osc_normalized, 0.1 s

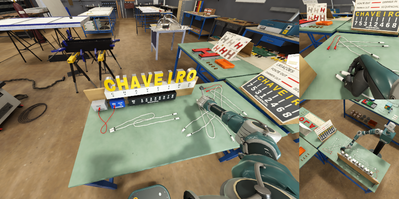R 626 -578 27, 59 -3 -80, -6 -100 -1, 0, tips 17 34 107, 19 55 109, 7 43 66, -10 41 59, -22 40 53. Base. Head -11 46. Camera 133 -22 668, 68 -14 -72, -20 -98 0

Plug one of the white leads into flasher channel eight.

[-0.001, -0.001, 0.012, 0.000, 0.000, 0.000, 1.00, 0.000, 0.000, 0.000, 0.000, 0.000, 0.000, 0.000, 0.000, 0.000, 0.000, 0.000, 0.000, 0.000, 0.000, 0.000, 0.000, 0.000, 0.000, 0.000, 0.000]
